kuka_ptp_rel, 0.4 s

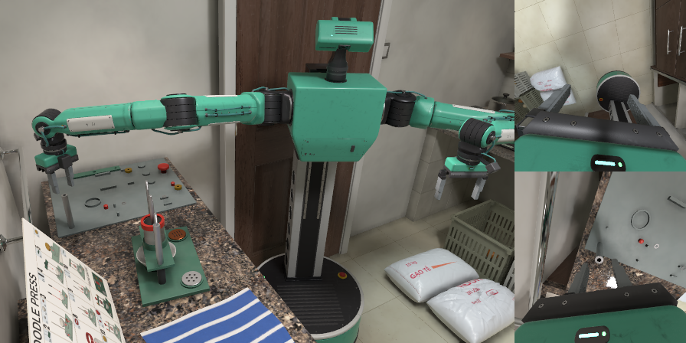R joints 107 42 97 54 69 83 28, 344 -903 167, 0 -1 -100, -85 53 0, 44. L joints 84 68 -72 126 95 -101 58, 448 316 188, 0 0 -100, 0 -100 0, 110. Torso joints 685. Base. Camera 1448 -391 814, -88 7 -47, 7 100 3

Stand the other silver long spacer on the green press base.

R: PTP_REL {A1 -0.77, A2 0.20, A3 0.74, A4 -0.19, A5 0.28, A6 -0.49, A7 0.10}
L: PTP_REL {A1 0.02, A2 -0.05, A3 0.00, A4 -0.01, A5 0.01, A6 -0.03, A7 0.05}
